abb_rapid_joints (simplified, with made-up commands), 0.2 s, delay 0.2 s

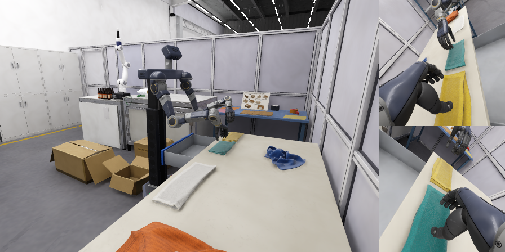R joints 13 41 -20 63 53 -90 -75, 554 -99 881, 4 8 -100, 11 99 8, 60, tips 15 9 124, 21 84 126, 4 84 125, -13 85 122, -27 87 109. L joints 27 30 -5 83 56 -101 -70, 508 219 934, 12 -24 -96, -42 87 -26, 61, tips 15 -9 124, 21 -84 125, 4 -84 125, -13 -85 122, -27 -87 109. Torso joints 619. Base. Camera 1049 -1475 1346, -47 85 -25, 88 48 1
T_ROB_R: MoveAbsJ [13.0,41.1,-19.6,62.5,53.4,-90.0,-75.2], v10, fine, tool0;
T_ROB_R: g_MoveTo 59.8;
T_ROB_R: Set_thumb [14.7,9.4,124.4];
T_ROB_R: Set_index [20.7,84.2,125.6];
T_ROB_R: Set_middle [4.0,84.2,125.4];
T_ROB_R: Set_ring [-12.6,84.8,121.8];
T_ROB_R: Set_little [-27.4,86.8,109.2];
T_ROB_L: MoveAbsJ [27.3,30.1,-4.8,83.0,56.2,-101.0,-69.8], v10, fine, tool0;
T_ROB_L: g_MoveTo 60.6;
T_ROB_L: Set_thumb [15.0,-8.7,124.4];
T_ROB_L: Set_index [20.9,-84.1,125.0];
T_ROB_L: Set_middle [3.9,-84.4,125.2];
T_ROB_L: Set_ring [-12.9,-84.7,121.8];
T_ROB_L: Set_little [-27.4,-87.0,108.9];
Set_torso [618.9];
Set_base [0.0,0.0,0.0];

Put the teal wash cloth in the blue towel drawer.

T_ROB_R: MoveAbsJ [11.5,43.3,-20.6,58.0,53.2,-89.2,-78.2], v100, fine, tool0;
T_ROB_R: g_MoveTo 60.3;
T_ROB_R: Set_thumb [14.8,9.1,124.3];
T_ROB_R: Set_index [20.7,84.4,125.6];
T_ROB_R: Set_middle [4.0,84.4,125.4];
T_ROB_R: Set_ring [-12.6,85.0,121.8];
T_ROB_R: Set_little [-27.3,86.8,109.2];
T_ROB_L: g_MoveTo 60.4;
T_ROB_L: Set_thumb [15.0,-8.8,124.4];
T_ROB_L: Set_index [20.9,-84.3,125.0];
T_ROB_L: Set_middle [3.9,-84.5,125.2];
T_ROB_L: Set_ring [-12.9,-84.8,121.8];
